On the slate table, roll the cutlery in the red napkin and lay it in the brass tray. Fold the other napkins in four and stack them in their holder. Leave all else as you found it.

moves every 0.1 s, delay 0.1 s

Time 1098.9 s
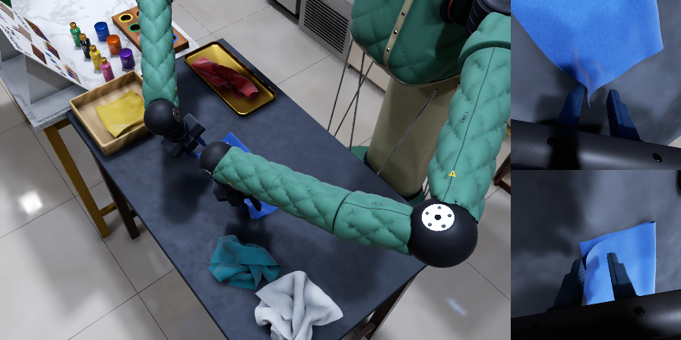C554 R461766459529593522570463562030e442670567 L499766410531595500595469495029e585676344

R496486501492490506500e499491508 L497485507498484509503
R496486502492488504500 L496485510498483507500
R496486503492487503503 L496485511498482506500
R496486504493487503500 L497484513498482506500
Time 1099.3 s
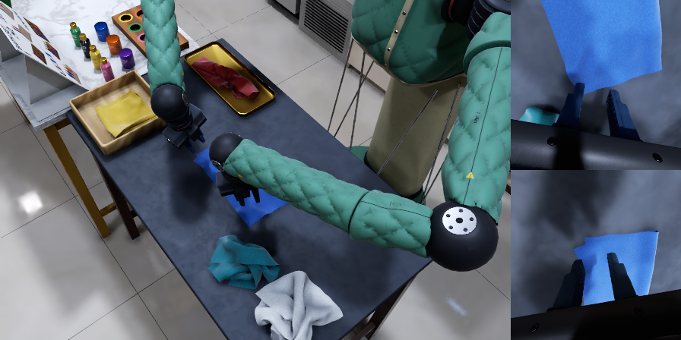C554 R460761459519597514561477576030e441666572 L497761413518598504596481518032e589674343

R497487503494486503500 L499485515498483505500
R496489504495486503500 L499486516498482504500
R496489504496485502500 L499487516498482504500
R496490505496484502500 L499487517498482503500
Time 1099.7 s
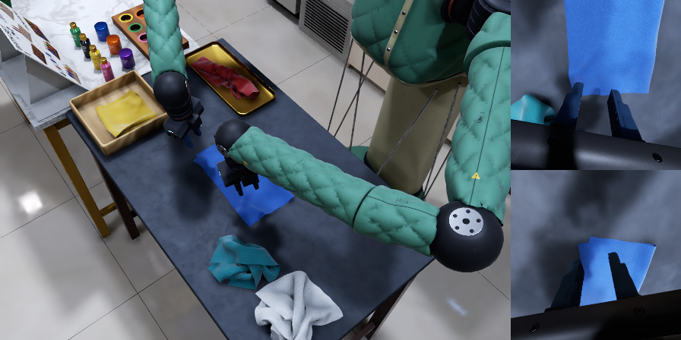C554 R458756460512599509545486588033e441663576 L496755419511599504589489543032e589674342

R496490505496484501500 L499488518498482503500e490499504
R496491505497485501500 L499488519498481502500e489499504
R496492505498485501500 L500488518498482502500e488499505
R497494504498487500500 L501491515499485501500
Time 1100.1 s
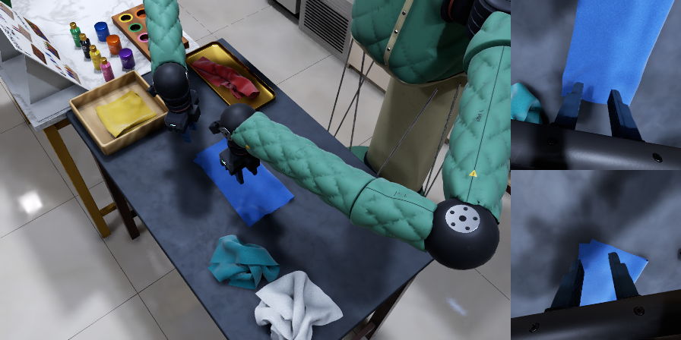C554 R456753462509599507524491597033e441661580 L496750426506600503575494566032e586672343

R499495503499490499500 L500493511500490501500
R500497502 L501496506500495500500
hold
L501499501
